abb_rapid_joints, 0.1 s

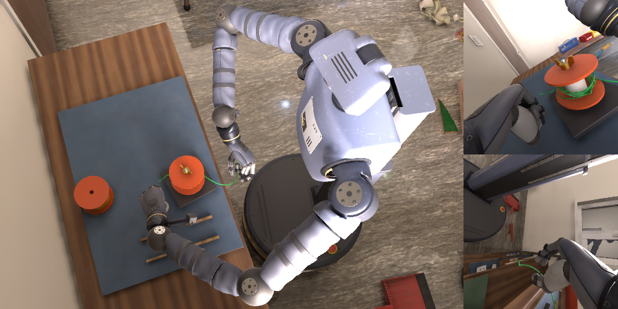R joints 56 45 -100 118 -91 33 75, 310 -16 802, 36 50 -79, -84 54 -4, 23, tips 15 29 124, 24 67 125, 6 67 125, -10 40 66, -21 39 60. L joints 64 32 -87 71 -47 42 110, 564 34 853, -7 -37 -93, -23 91 -35, 0, tips 21 -44 80, 18 -47 124, 6 -43 74, -10 -40 66, -22 -39 60. Torso joints 715. Base. Camera 429 506 2355, -7 -36 -93, -99 15 1
T_ROB_R: MoveAbsJ [55.8,45.1,-100.2,117.5,-91.1,33.0,74.7], vmax, fine, tool0;
T_ROB_R: g_MoveTo 23.2;
T_ROB_R: Set_thumb [15.2,28.5,124.0];
T_ROB_R: Set_index [23.9,66.6,125.3];
T_ROB_R: Set_middle [6.1,66.9,125.0];
T_ROB_R: Set_ring [-9.8,40.1,65.9];
T_ROB_R: Set_little [-21.5,38.9,59.5];
T_ROB_L: MoveAbsJ [64.5,31.9,-86.9,70.6,-46.7,42.3,110.3], vmax, fine, tool0;
T_ROB_L: g_MoveTo 0.0;
T_ROB_L: Set_thumb [21.1,-44.1,80.4];
T_ROB_L: Set_index [17.8,-46.5,124.1];
T_ROB_L: Set_middle [6.3,-43.3,74.4];
T_ROB_L: Set_ring [-9.9,-40.0,65.8];
T_ROB_L: Set_little [-22.3,-38.9,59.6];
Set_torso [714.6];
Set_base [0.0,0.0,0.0];

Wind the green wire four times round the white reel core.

T_ROB_R: MoveAbsJ [55.0,43.5,-100.2,115.5,-91.0,32.6,74.0], vmax, fine, tool0;
T_ROB_R: g_MoveTo 18.6;
T_ROB_R: Set_thumb [15.8,32.7,122.9];
T_ROB_R: Set_index [23.5,64.3,124.8];
T_ROB_R: Set_middle [6.1,65.1,124.6];
T_ROB_R: Set_ring [-9.9,40.1,65.0];
T_ROB_R: Set_little [-21.3,39.3,59.1];
T_ROB_L: Set_thumb [21.1,-44.2,80.5];
T_ROB_L: Set_index [17.6,-48.2,124.6];
T_ROB_L: Set_middle [6.3,-43.3,75.2];
T_ROB_L: Set_ring [-9.8,-40.6,66.0];
T_ROB_L: Set_little [-21.8,-38.3,60.0];
